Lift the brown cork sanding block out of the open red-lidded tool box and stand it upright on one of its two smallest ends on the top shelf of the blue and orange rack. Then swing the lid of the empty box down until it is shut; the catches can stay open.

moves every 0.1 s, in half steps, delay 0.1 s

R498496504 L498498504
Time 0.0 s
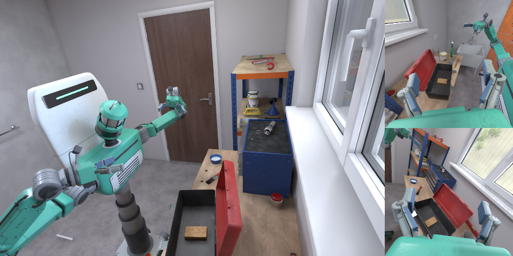C526 R422600407581512558559476423116e317648353 L459599522502519402403478494116e456646638

B501496498
B504484491
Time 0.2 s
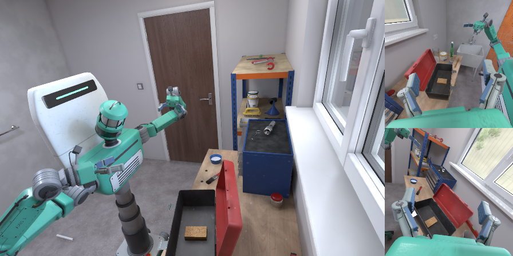C526 R421600407581512558559476423116e317648352 L459600522501519402403477494116e456646638

R497498500 B508469483
B511454475
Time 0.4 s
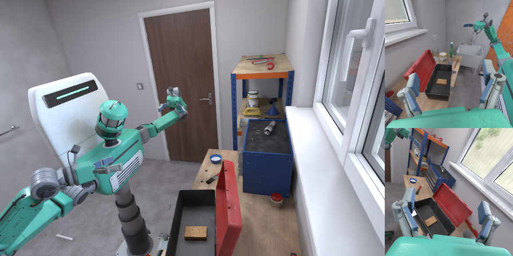C526 R420599405582513556558475422116e316648351 L460600520500518402403477496116e457646635

B513445470
B514441468
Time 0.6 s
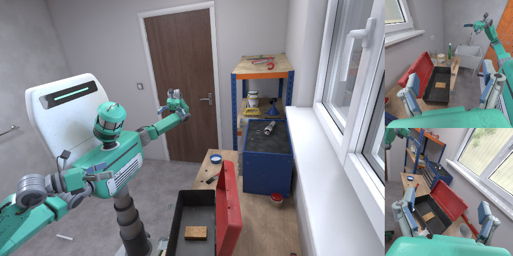C526 R415599393584513553554475420116e309648344 L459600506496518402403477500116e461646622

B514443469
B512451472
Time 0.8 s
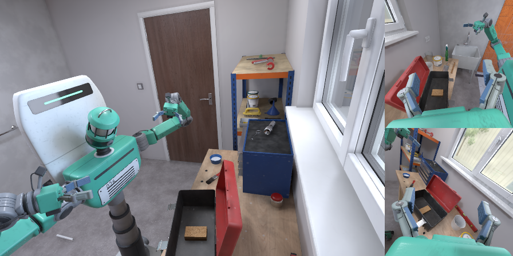C526 R405601369587512548550476416116e295649329 L455599479490519402403478505116e467645595

B509463477
B506478485
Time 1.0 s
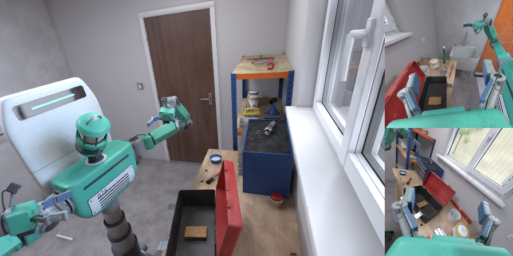C526 R398601357588511545547477415116e288648322 L452599466487520403403478508116e468646584

hold
hold
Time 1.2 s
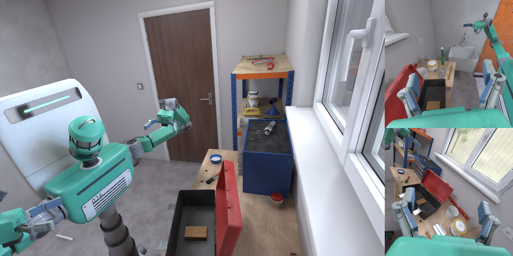C526 R397601355589512544546476414116e287646320 L452599463486519403403478509116e467647582

hold
hold
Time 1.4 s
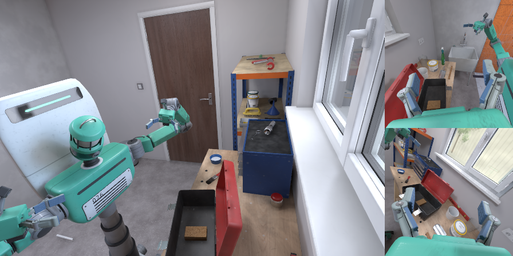C526 R399600360589513544546475415116e288646321 L454600468486518403403477509116e467647583

hold
hold
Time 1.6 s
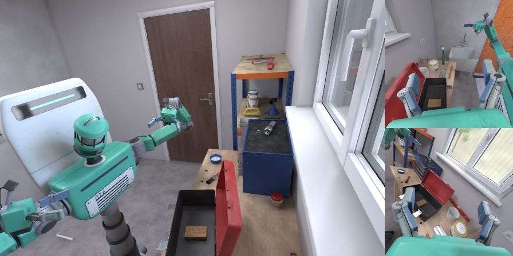C526 R399599361589513544546475415116e288646321 L455600469486518403403477509116e468647583

hold
hold
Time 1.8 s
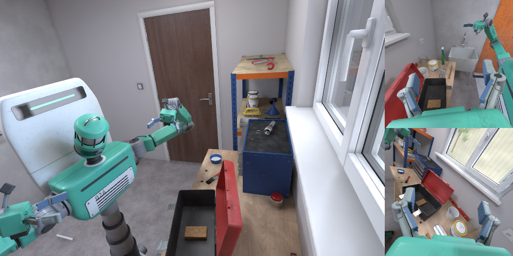C526 R398600358589512544546476414116e286648321 L453600466486519403403477510116e469646580

hold
hold
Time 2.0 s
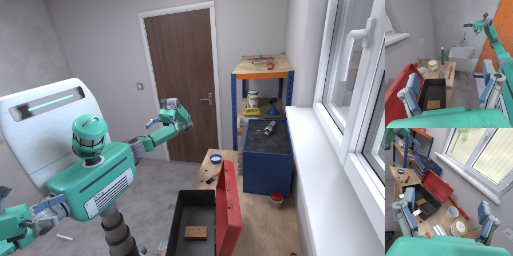C526 R398600357589512544546476414116e286648320 L453599465486519403403478510116e469646580

L501508502503500505500 B500500500
L501518494509500509500e500492497
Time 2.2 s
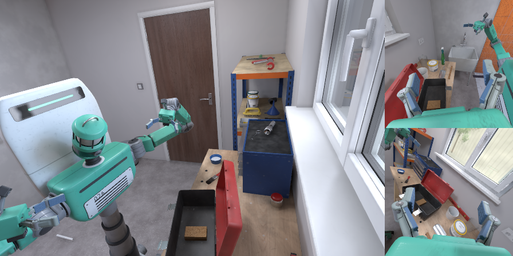C526 R398600358589512544546476415116e286648320 L453600466486520403403476509116e469646580

L502528486515500514500e500486497
R497498500 L503536480519500516474
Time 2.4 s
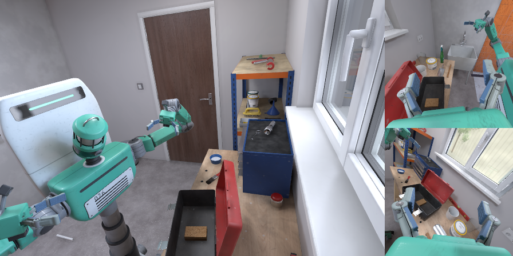C526 R398600358589512544546476415116e286648320 L453603464485524404404471508116e468645580

L504546478522500521500
L504554475526498523500
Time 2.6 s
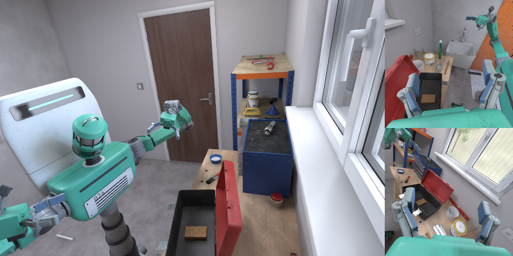C526 R398600357589512544546476415116e286648320 L454608461483530406407464506116e470644578

L505556472528496522500
L505558472531494520500
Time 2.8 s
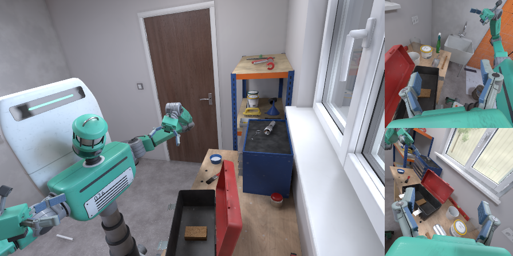C526 R398600357589512544546476415116e286648320 L455614458481537409410456501090e471643576

R497496502 L505560472531494520500
L506560474533492519500
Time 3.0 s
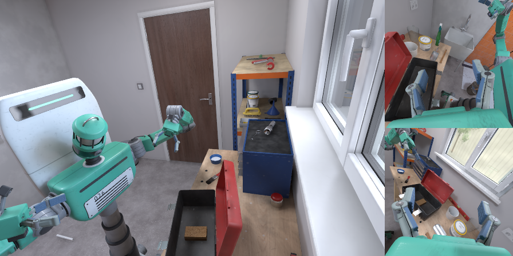C526 R398600357589512544546476415116e286648320 L455621455480546414414450493090e473642572

L509562474532490517500e518494460
L507562475533488516500e519494457
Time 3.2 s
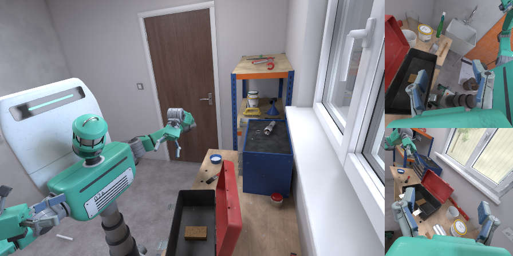C526 R398600357589512544546476415116e286648320 L456627452479555419417446485090e475641568

L507564475534486513500
L507562475532484511500
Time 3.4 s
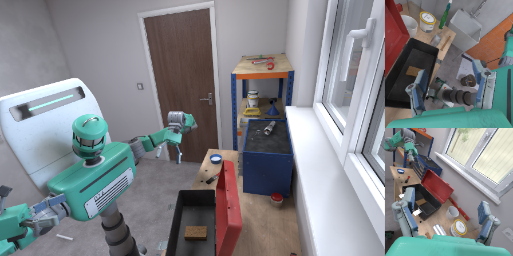C526 R398600357589512544546476415116e286648320 L457633450480561423421444477090e476641566

L510562476531482510500
L510562476532482507500
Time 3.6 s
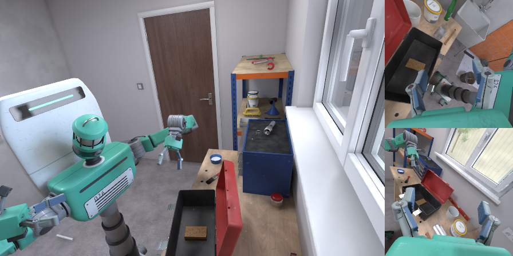C526 R398600357589512544546476415116e286648320 L458641446482570431426445463090e478638560

L511564478533482506500
L512564479532480504500e514492446
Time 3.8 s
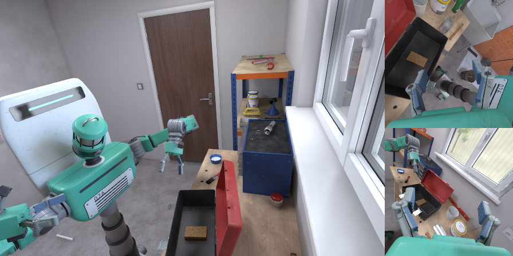C526 R398600357589512544546476415116e286648320 L459646444484576437428447454090e478637557

L513564481530478501500
L513564481529476499500
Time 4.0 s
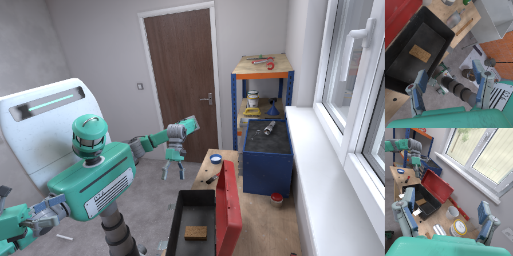C526 R398600357589512544546476415116e286648320 L461655441488584448434453441090e480636549

L515564482528474498500
L515564482528474495500
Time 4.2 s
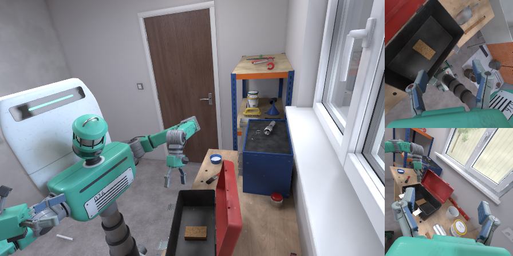C526 R398600357589512544546476415116e286648320 L463662439492589456440460431090e481634544

L517564483527474493500e506492442
L520564483523472491500e505498441
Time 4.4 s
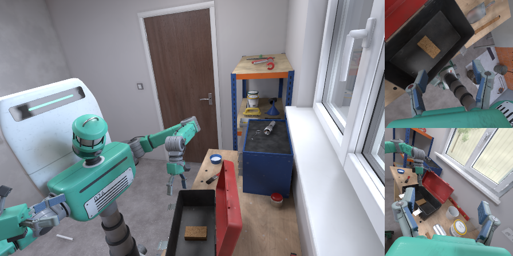C526 R398600357589512544546476415116e286648320 L465669436498593464446469422090e481633538

L521564485522472489500e503500442
L522564487521472488500e500496441
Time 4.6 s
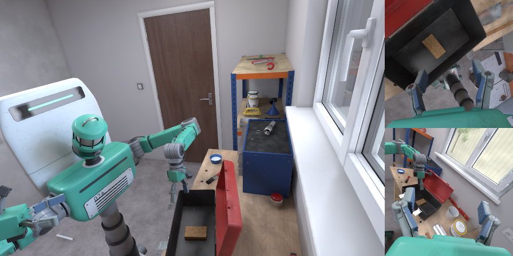C526 R398600357589512544546476415116e286648320 L467676434505596472454478414090e481633532

L525564487518470485500e498498442
L528564488517470483500e498504442
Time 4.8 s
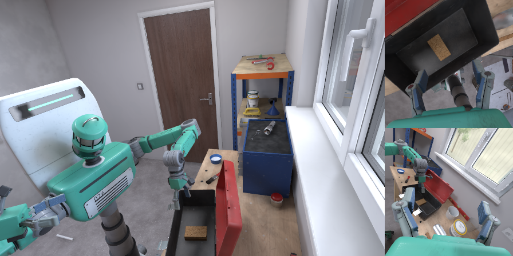C526 R398600357589512544546476415116e286648320 L469682433510597478460484410090e481632529

L530566491515470482500e498510445
L533564491512470482500e497512448
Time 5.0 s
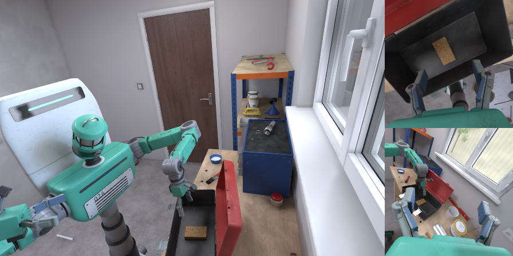C526 R398600357589512544546476415116e286648320 L473690431520597488472494404090e481633521

L533560494507474483500e499516457
L532550497504478485500
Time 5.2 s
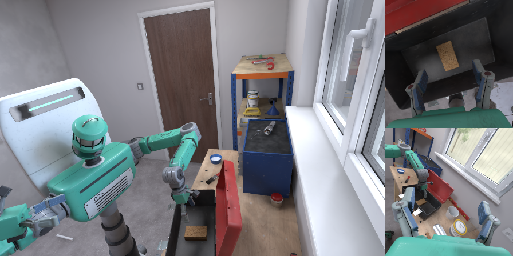C526 R398600357589512544546476415116e286648320 L476696430525596492479498402090e481634518

L527540500501482487500
L523530501500486490500
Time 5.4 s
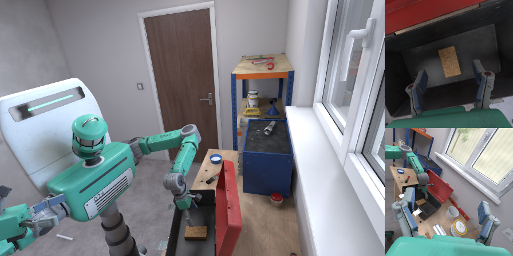C526 R398600357589512544546476415116e286647320 L479701430530595496487500401090e481635515

L511516502498492494500
hold
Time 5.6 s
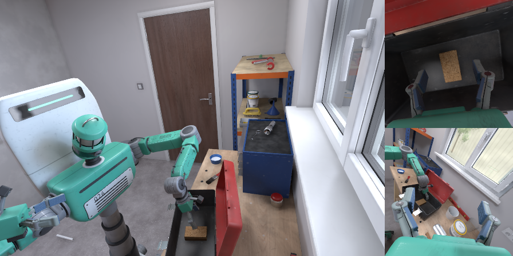C526 R398600357589512544546476415116e286647320 L481704430534594497492500400090e481637513

hold
hold
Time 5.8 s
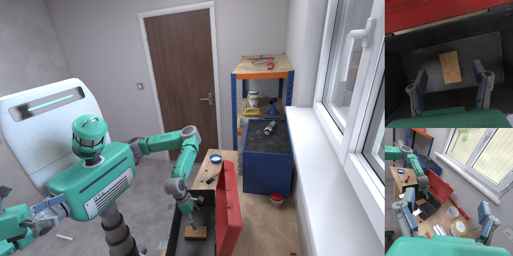C526 R398600357589512544546476415116e286647320 L481704430534594497492500400090e481637513

hold
L499496506
L499494506
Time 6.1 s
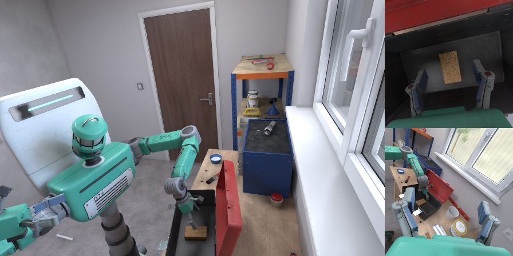C526 R398600357589512544546476415116e286647320 L481704430534594497492499400090e481637513

hold
hold
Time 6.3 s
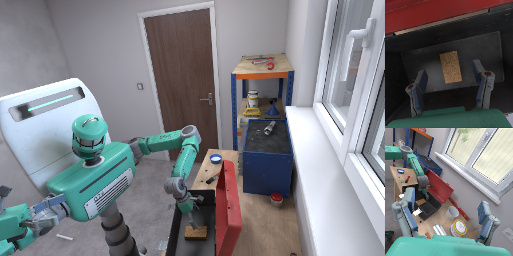C526 R398600357589512544546476415116e286647320 L481704430534594497492499400090e481636514

hold
L501514504
L505534507e504522495
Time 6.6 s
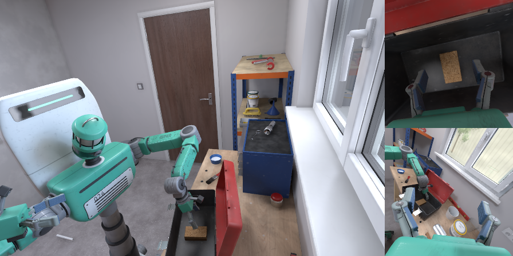C526 R398600357589512544546476415116e286647320 L481704430534594497492499400090e481637514

L509552509e507536495
L513560508e507540495
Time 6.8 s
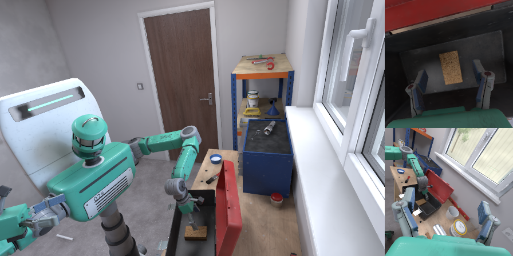C526 R398600357589512544546476415116e286647320 L482709430534594497491500400090e482640514

L512566506e505540494
L511564505e504540492
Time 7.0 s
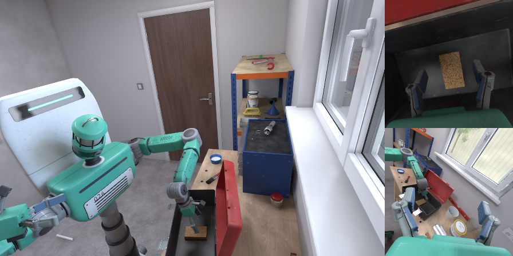C526 R398600357589512544546476415116e286647320 L483716431534594497492500400090e482644513

L510556503500502500500
L510548503
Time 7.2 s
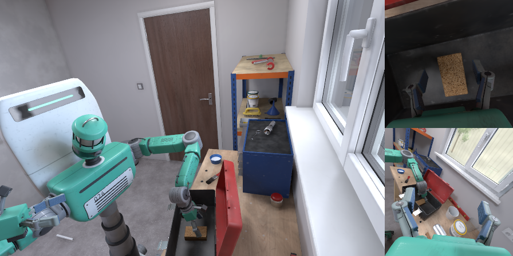C526 R398600357589512544546476415116e286647320 L485723431534594497491500400090e483648513

L507538503
L504528502
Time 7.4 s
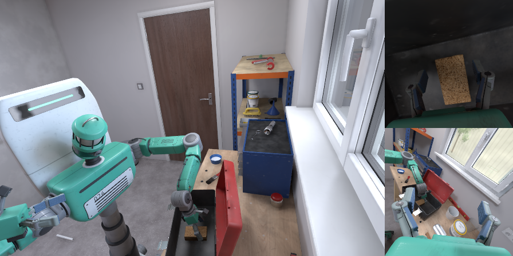C526 R398600357589512544546476415116e286647320 L486728431534594497491500400090e483650512

L503512500
L501502502
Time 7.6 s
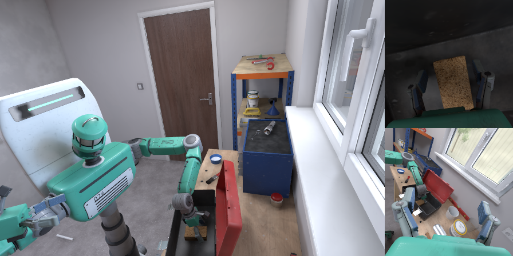C526 R398600357589512544546476415116e286647320 L486730431534594497491500400090e483651512

hold
L498498504500500500460
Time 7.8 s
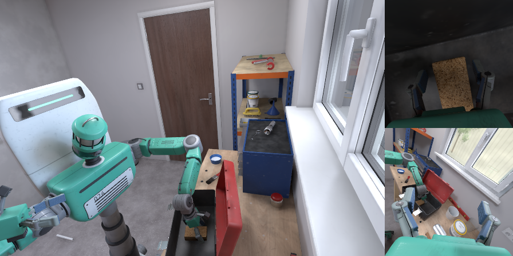C526 R398600357589512544546476415116e286647320 L486731431534594497491500400090e483651512

L498498504500500500460
L498498504500500500460
hold
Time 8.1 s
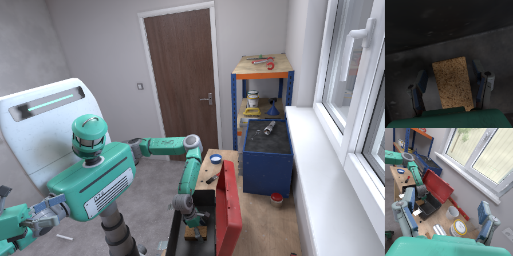C526 R398600357589512544546476415116e286647320 L486731431534594497491500400090e483651512

L500496503500500500460
L500496503500500500490
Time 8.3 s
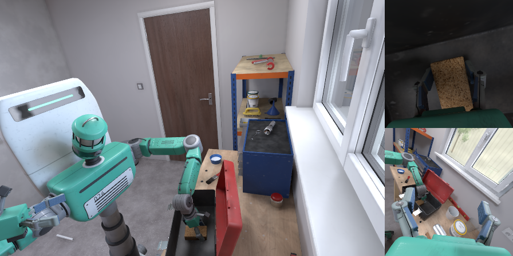C526 R398600357589512544546476415116e286647320 L486731431534594497491500400060e483651512

L500496503499500498490
L500498503499500498490
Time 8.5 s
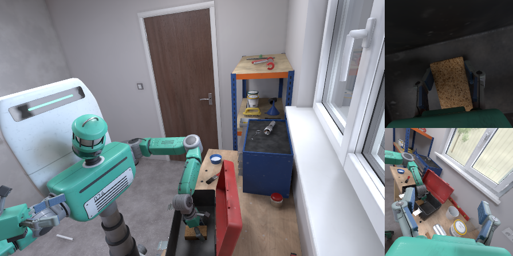C526 R398600357589512544546476415116e286647320 L486731431534594497491500400060e483651512

hold
hold
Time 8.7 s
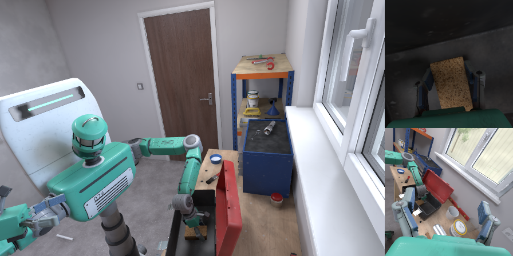C526 R398600357589512544546476415116e286647320 L486731431534594497491500400060e483651512

L498498501500500500500
hold
hold
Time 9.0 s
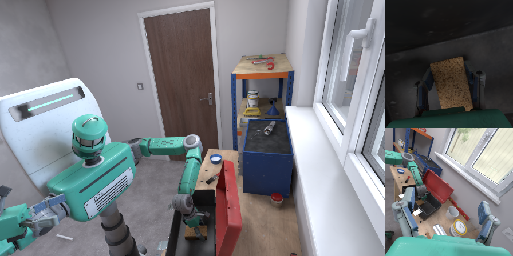C526 R398600357589512544546476415116e286647320 L486731431534594497491500400060e483651511

L500496503
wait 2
L498480504e500500500
